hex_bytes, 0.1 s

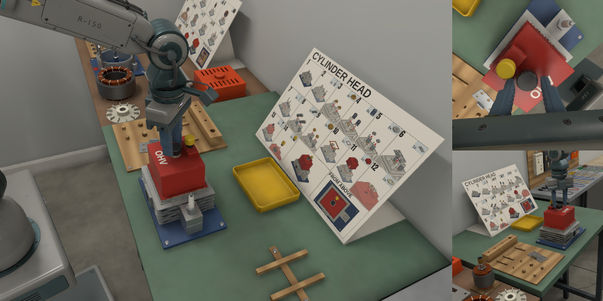R -90 480 563, 1 100 0, -31 0 -95, 36. Base. Camera 1454, 3 66 75, 100 -5 0

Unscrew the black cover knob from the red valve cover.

7FE7FA80080A7F880DAC0800800800
